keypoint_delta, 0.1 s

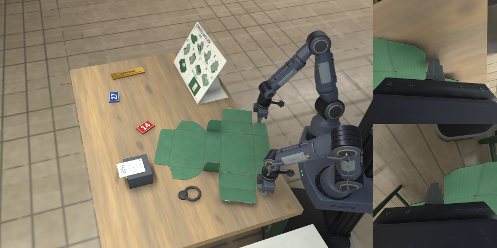R 425 1335 1335, 0 100 4, -10 4 -99, 0. L 381 1335 880, 0 100 -4, -10 -4 -99, 0. Base. Camera 1350, 2 72 70, 100 -3 0

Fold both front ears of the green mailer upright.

R500502489500499504499500495 L501502510499499495500500504 B500500500
